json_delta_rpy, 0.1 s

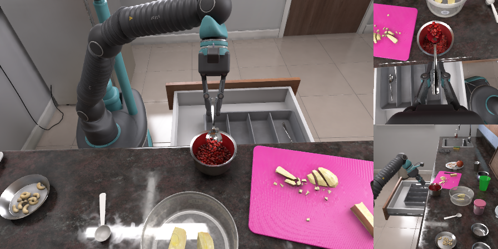R 531 428 892, 58 -16 -80, -26 -97 1, 8. Camera 954 300 1315, -68 9 -73, 20 98 -6

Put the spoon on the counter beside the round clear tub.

{"arm": {"position": {"x": 0.1, "y": 0.3, "z": 0.4}, "grip": 0.00}}
